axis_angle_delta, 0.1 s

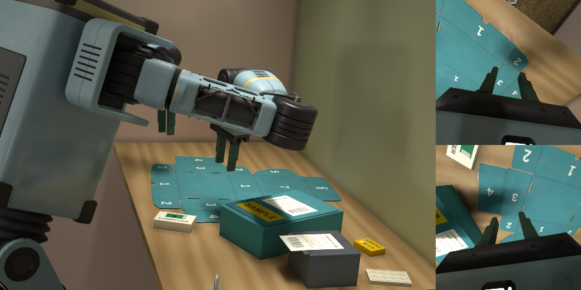R 414 -143 929, 2 10 -99, 14 99 10, 44. L 475 196 926, -2 -10 -99, 15 98 -11, 44. Base. Camera -708 -1408 1444, 63 73 -27, 77 -64 7

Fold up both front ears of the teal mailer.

right position: -3.8 3.0 -1.6; rotation: 0.04 -0.02 -1.00 6.5
left position: 1.6 1.8 -1.9; rotation: -0.01 -0.04 -1.00 7.0
base: 0.0 0.0 0.0
